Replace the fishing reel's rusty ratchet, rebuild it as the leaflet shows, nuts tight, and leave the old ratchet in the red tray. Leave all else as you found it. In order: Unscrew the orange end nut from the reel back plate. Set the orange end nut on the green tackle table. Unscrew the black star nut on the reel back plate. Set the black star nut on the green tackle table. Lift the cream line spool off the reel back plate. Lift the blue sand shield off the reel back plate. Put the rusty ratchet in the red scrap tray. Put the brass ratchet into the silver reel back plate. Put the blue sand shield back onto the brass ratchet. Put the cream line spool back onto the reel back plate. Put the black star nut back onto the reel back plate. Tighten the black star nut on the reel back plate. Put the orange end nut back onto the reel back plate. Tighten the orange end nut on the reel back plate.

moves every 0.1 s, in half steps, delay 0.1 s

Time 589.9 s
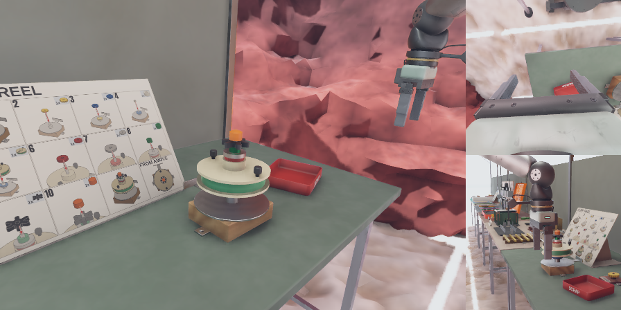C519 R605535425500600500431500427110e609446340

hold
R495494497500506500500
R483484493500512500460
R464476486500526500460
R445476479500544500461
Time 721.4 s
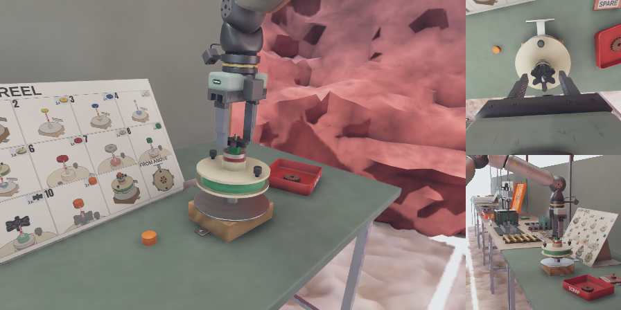C519 R502542386500600500567500574063e554454317

R500500500500492500500
R500500500500454500500
R500500500500416500500
R500500500498400499500
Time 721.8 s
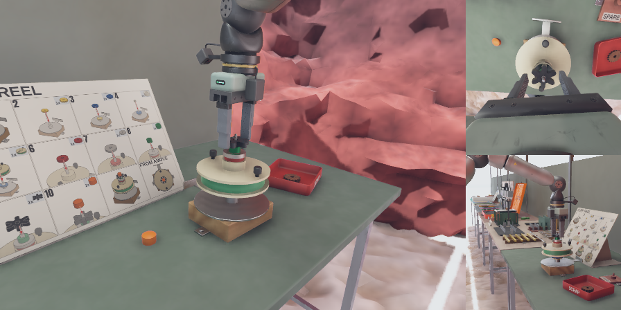C519 R502542386500600500539500592063e556453319

R500500500498396499500
R500500500500394500500
R502500501500396500500
R500500500500396500500
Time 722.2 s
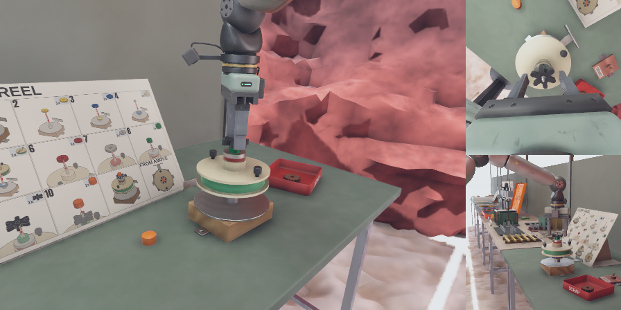C519 R502542385500600500460500592063e559453323

R500500500500396500500
R500498500500396500500
R500500500500396500500
R500500500500396500500
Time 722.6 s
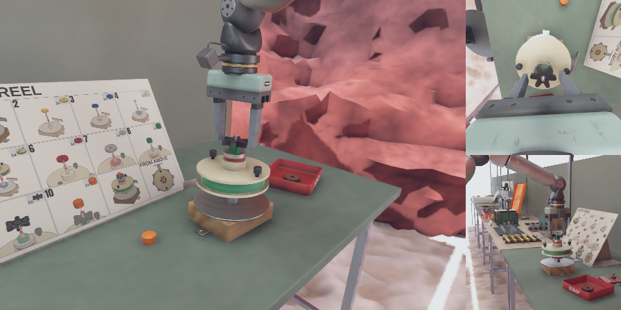C519 R502542386500600500406500535063e563452327

R500500500498396499500
R500500500498396499500
R500502500500396500500
R500500500500396500500
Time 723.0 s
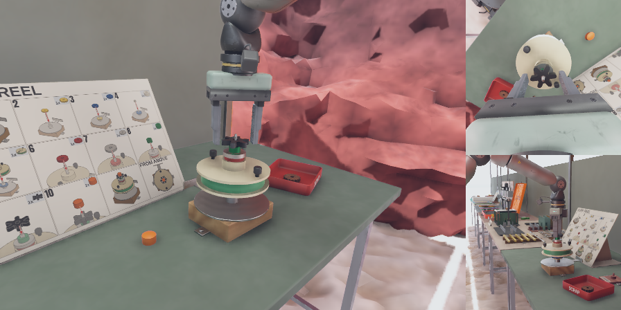C519 R502542385500600500410500457063e567452331

R500500500500396500500e521502524
R500500500500394500500
R502500501500396500500
R500500500500396500500
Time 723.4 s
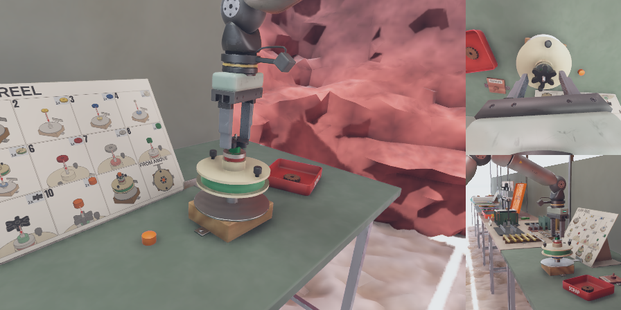C519 R502542386500600500469500405063e571453335

R500500500500396500500
R500500500500396500500
R500502500500396500500
R500502500500396500500
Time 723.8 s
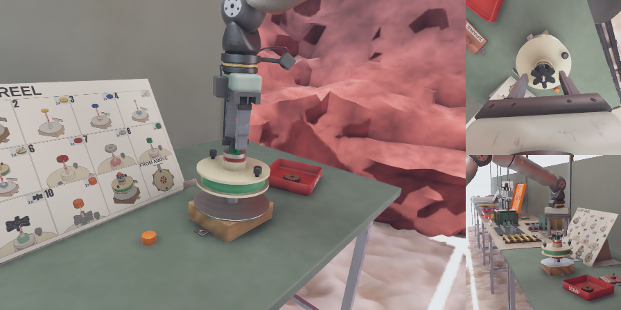C519 R502542386500600500547500411063e574454340

R500500500500394500500
R500498500500394500500
R500500500500404500500
R500502500500440500500
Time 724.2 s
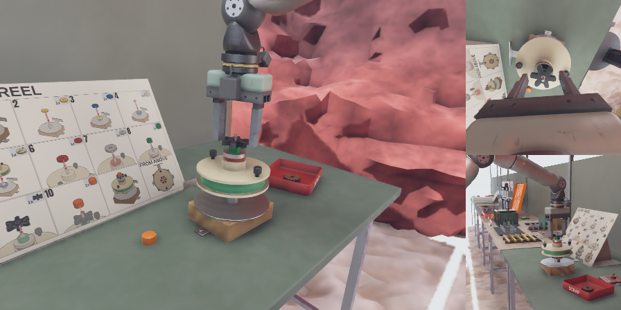C519 R502542386500600500596500470063e578455344

R500500500
hold
hold
R500500500500500500460
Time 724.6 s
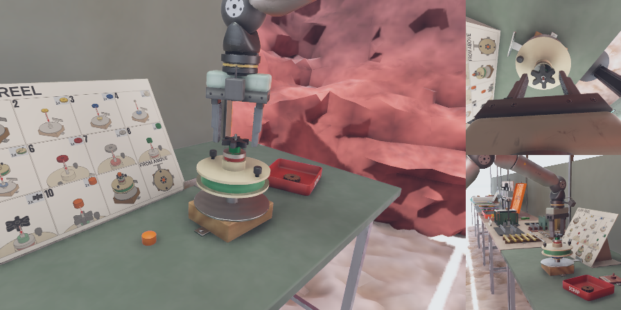C519 R502542386500600500598500479063e578456345

R500500500500500500460
R500500500500500500460
R500500500500500500490
R500500500500508500490
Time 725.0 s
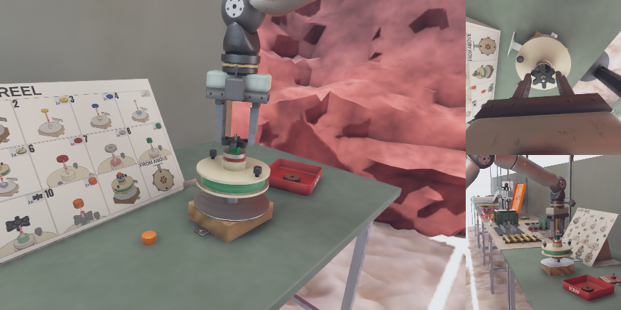C519 R502542386500600500598500479049e578456345

R500500500500546500490
R500500500500584500500
R500500500500600500500
R500500500500604500500
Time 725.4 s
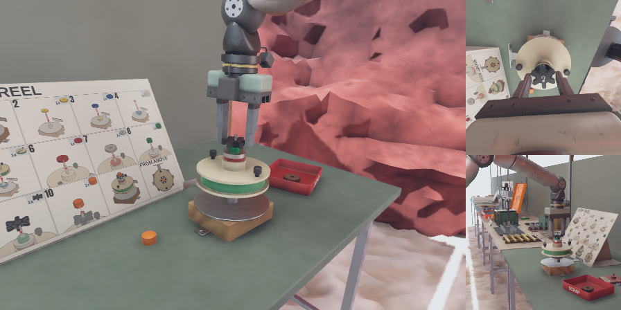C519 R502542386500600500573500432049e575454341

R500500500500606500500
R500500500500604500500
R500500500500604500500
R500500500500604500500e487496486
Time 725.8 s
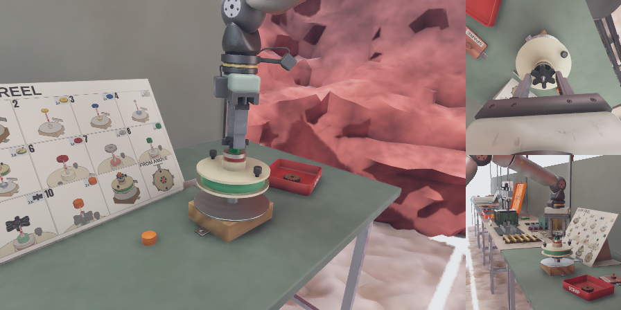C519 R502542385500600500502500400049e572453336

R500500500500604500500
R500500500500606500500
R500500500500606500500
R500500500500604500500
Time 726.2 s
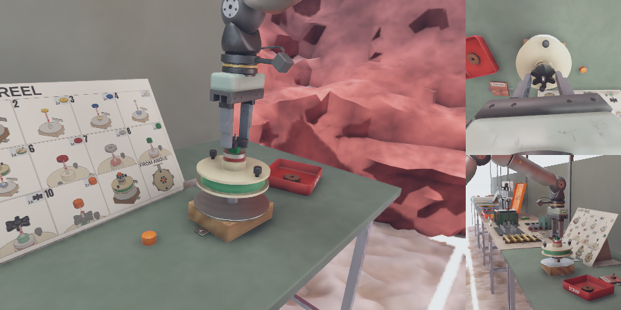C519 R502542385500600500429500430049e568452333

R500500500500604500500
R500500500500604500500
R500500500500604500500
R500500500500604500500
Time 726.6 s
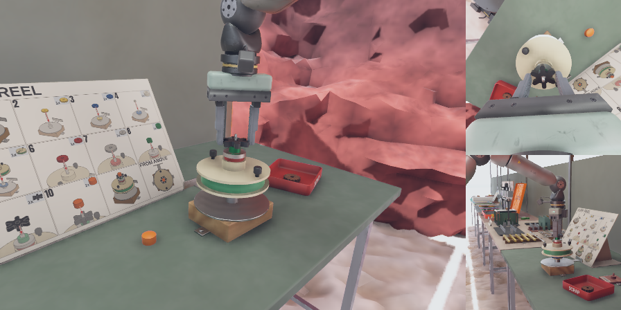C519 R502542385500600500400500502049e565452329

R500500500500604500500
R500500500500604500500
R500500500500606500500
R500500500500604500500
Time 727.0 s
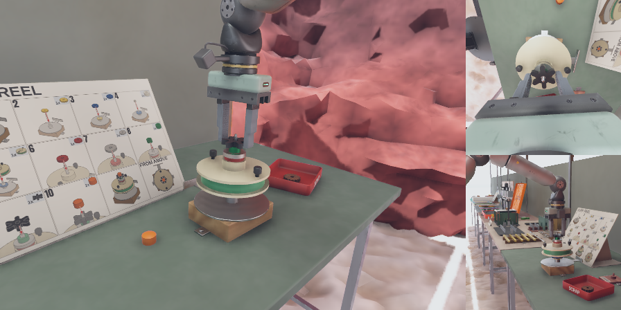C519 R502542385500600500433500574049e561452324

R500500500500604500500
R500500500500604500500
R500500500500604500500
R500500500500604500500
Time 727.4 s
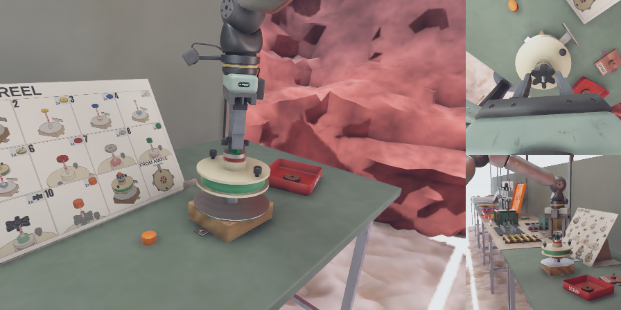C519 R502542385500600500506500600049e557453320

R500500500500606500500e487504486
R500500500500598500500
R500500500500560500500
hold
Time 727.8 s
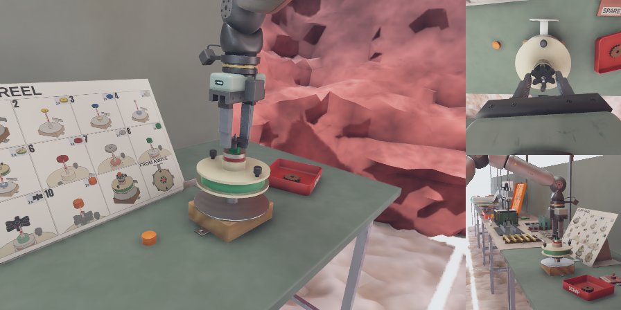C519 R502542386500600500566500575049e554454318

hold
R500500500500500500500
R500500500500500500514
hold
hold
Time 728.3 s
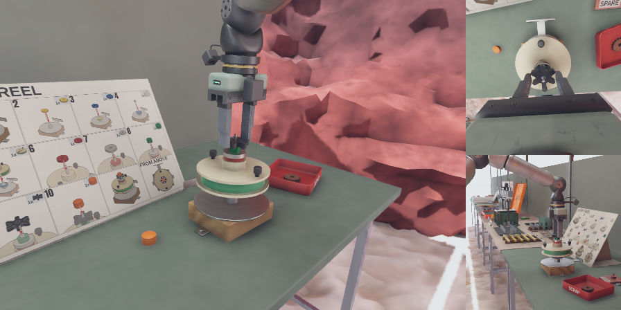C519 R502542386500600500567500574063e554454318

hold
R500500500500492500500
R500500500500456500500
R500500500500416500500
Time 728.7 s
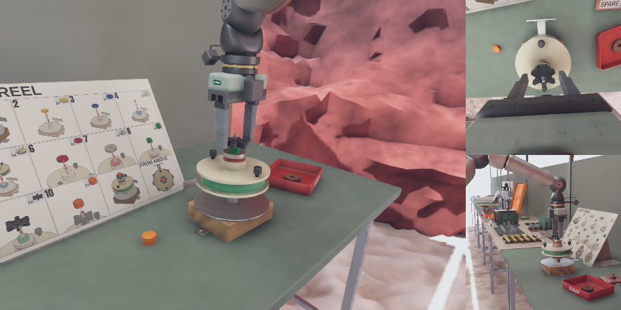C519 R502542385500600500561500579063e555454318

R500500500500398500500
R500500500500396500500
R500500500500396500500
R500500500500396500500
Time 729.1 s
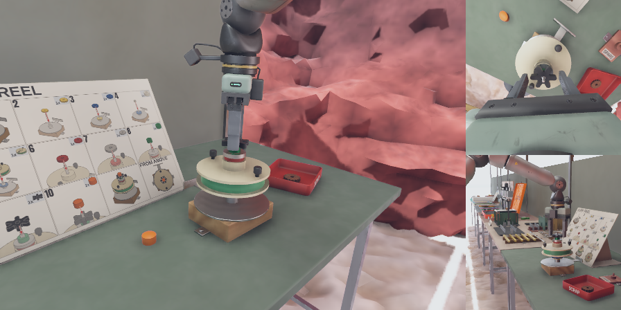C519 R502542385500600500490500599063e559453322

R500500500500396500500
R500500500500396500500
R500500500500396500500
R500500500500396500500
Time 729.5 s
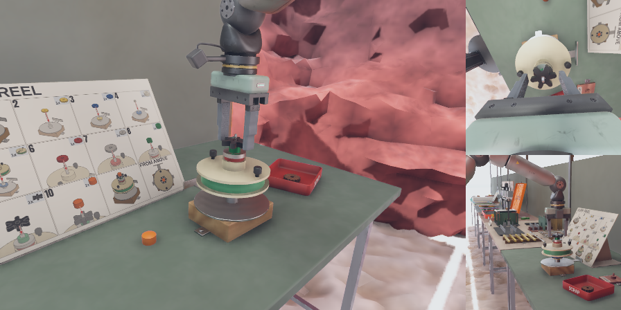C519 R502542385500600500421500562063e562452326

R502500501500394500500
R500500500500396500500
R500500500500396500500
R500500500498396499500
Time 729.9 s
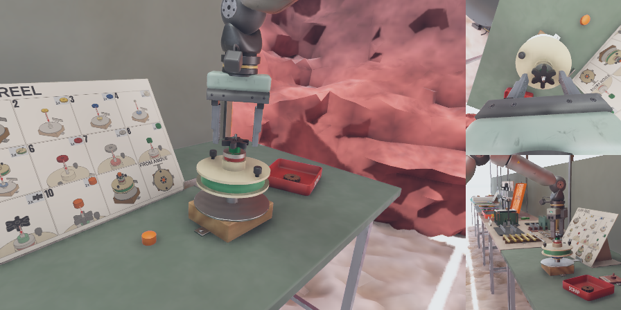C519 R502542385500600500401500486063e566452330

R500500500498396499500
R500500500500396500500
R500500500500396500500
R500500500500396500500
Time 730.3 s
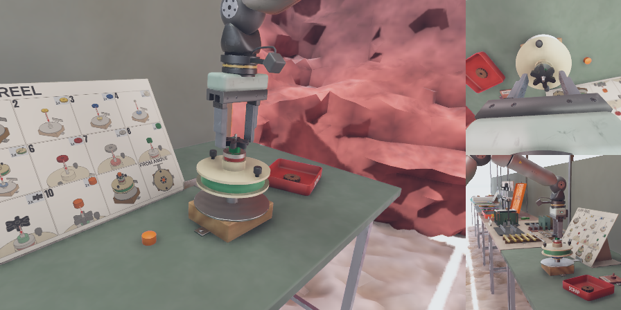C519 R502542385500600500442500419063e569452334

R500500500500396500500e521504524
R501500498500396500500
R502500501500396500500
R500500500500396500500
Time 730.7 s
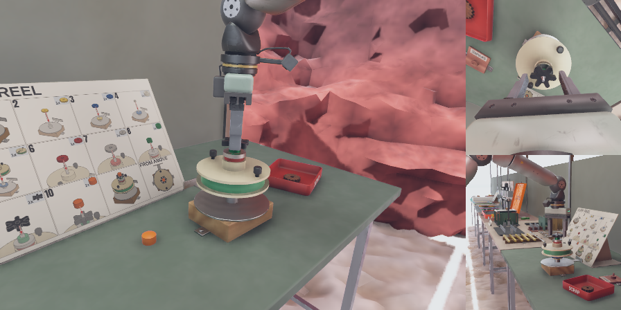C519 R502542385500600500518500402063e573453339

R500500500500396500500
R500502500500396500500
R500500500500396500500
R500500500500402500500
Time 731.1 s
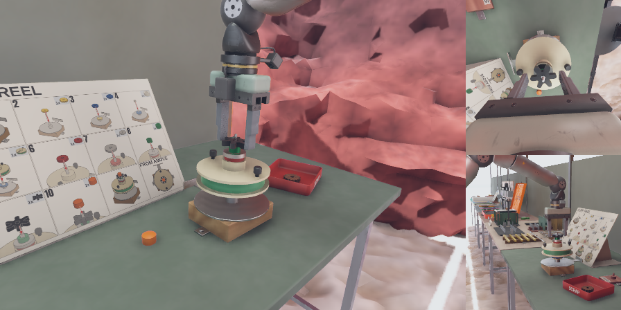C519 R502542385500600500583500445063e577455343

R500500500500440500500
R500500500500480500500
hold
hold
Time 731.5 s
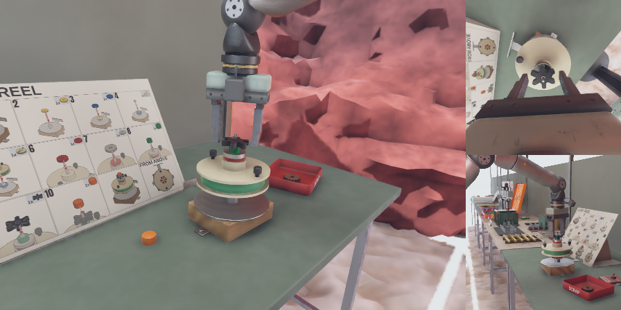C519 R502542385500600500598500480063e578456345

R500500500500502500460
R500500500500502500460
R500500500500500500460
R500500500500500500490
